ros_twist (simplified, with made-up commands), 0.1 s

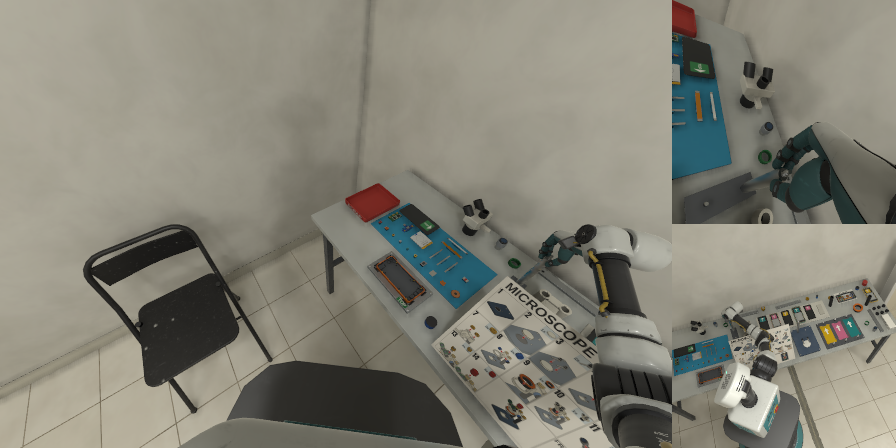R 516 -565 178, 0 0 -100, 99 -10 0, 12, tips 15 31 124, 24 56 126, 6 59 125, -10 42 56, -22 42 51. Base. Camera 70 2 783, 65 7 -76, 10 -99 0

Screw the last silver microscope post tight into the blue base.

twist: {linear: {x: -0.003, y: 0.000, z: 0.073}, angular: {x: 0.00, y: 0.00, z: 0.52}}
gripper: {position: 0.000}
thumb: {thumb_x: 0.000, thumb_y: 0.000, thumb_z: 0.000}
index: {index_x: 0.000, index_y: 0.000, index_z: 0.000}
middle: {middle_x: 0.000, middle_y: 0.000, middle_z: 0.000}
ring: {ring_x: 0.000, ring_y: 0.000, ring_z: 0.000}
little: {little_x: 0.000, little_y: 0.000, little_z: 0.000}
cmd_vel: {linear: {x: 0.000, y: 0.000}, angular: {z: 0.00}}
